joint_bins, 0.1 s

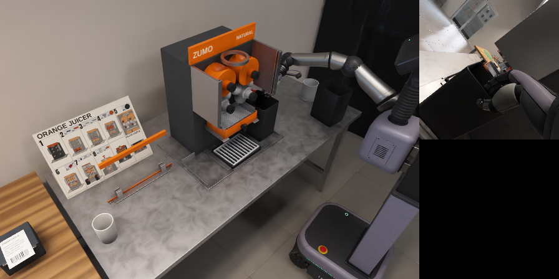R joints 119 11 30 49 32 -72 -97, 596 22 927, 1 41 -91, -4 91 41, 23, tips 12 21 105, 17 57 105, 4 58 105, -11 58 102. Torso joints 606. Base. Camera -29 1139 1775, 50 -55 -68, -74 -67 0

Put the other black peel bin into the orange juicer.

131 136 126 133 127 129 126 79 128 128 128 128 129 128 128 129 128 128 130 128 128 128 128 128
